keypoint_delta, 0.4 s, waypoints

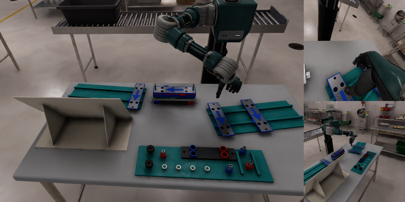R 319 630 771, -9 99 8, 77 1 64, 67, tips 15 6 124, 21 88 125, 4 88 125, -12 88 122, -28 90 109. Base. Camera 751, -2 66 75, 100 4 0

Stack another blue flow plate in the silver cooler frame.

R618535452493500542529500471t500500500i500500500m500500500r500499500l500500500 B500500500
